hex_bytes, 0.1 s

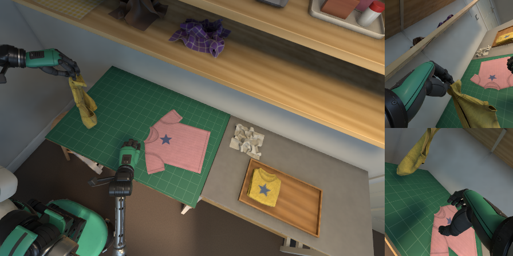R -184 818 303, -2 91 41, -3 -41 91, 70, tips 15 4 124, 21 89 125, 4 89 125, -12 89 122, -27 89 109. L -382 576 508, 39 91 15, -84 42 -35, 0, tips 9 -52 119, 23 -49 123, 3 -62 128, -12 -51 122, -28 -53 109. Base. Camera 1007, 10 87 48, 99 -12 0

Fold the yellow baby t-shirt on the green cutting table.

7F17FA7FF8008008004568008008008008008008008008008008008008008008007A98377E7800800800FFF800800800800800800800800800800800800800800800800800800
